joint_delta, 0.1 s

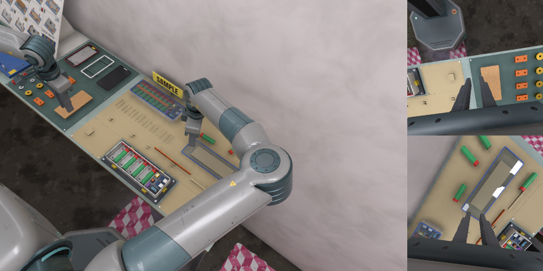R joints 103 24 -113 95 -78 72 130, 623 -103 77, -1 0 -100, -89 -45 1, 25. L joints 111 67 -116 134 -89 80 -115, 432 337 90, 0 0 -100, 1 100 0, 22. Torso joints 683. Base. Camera 174 -385 949, 47 25 -84, 60 -80 9

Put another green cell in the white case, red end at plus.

R474473486364515494608503 B500500500
